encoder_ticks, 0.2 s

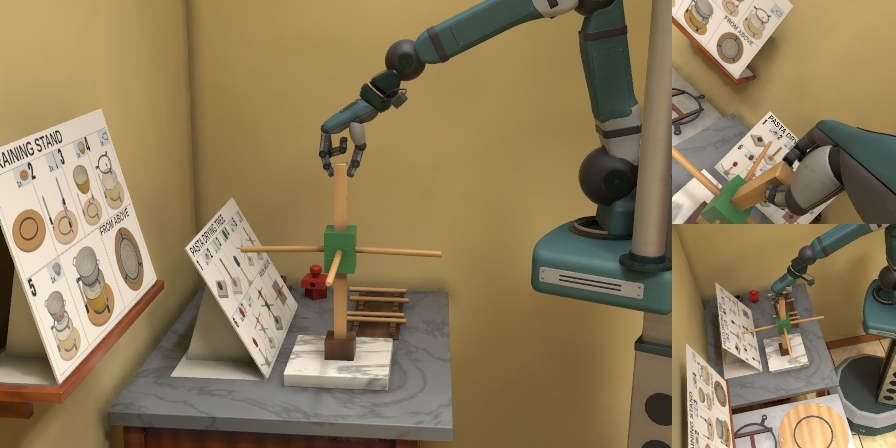R joints -28 2 114 25 0, 497 249 404, 2 1 -100, 88 47 2, 10, tips 15 30 124, 16 65 125, 7 45 64. Torso joints 695. Base. Camera -419 1698 754, 52 -81 -26, -84 -54 0
1730,2075,3349,2333,2043,10,15,30,124,16,65,125,7,45,64,695,0,0,2048

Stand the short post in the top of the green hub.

1730,2086,3351,2327,2057,0,15,40,122,17,56,123,6,44,63,695,0,0,2048
